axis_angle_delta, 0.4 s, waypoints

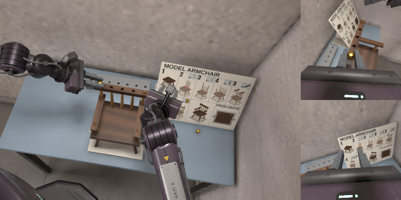R 654 -124 392, 83 22 -52, 26 -96 0, 38. L 530 94 363, 58 -58 -58, -71 -70 -1, 17. Base. Camera 222 -270 1191, 40 20 -89, 61 -78 10

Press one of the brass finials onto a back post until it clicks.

right position: 0.2 0.0 -0.2; rotation: -0.36 0.93 0.02 0.2
left position: 0.0 0.1 -1.1; rotation: 0.51 0.86 -0.03 1.8; gripper: 0.0
base: 0.0 0.0 0.0
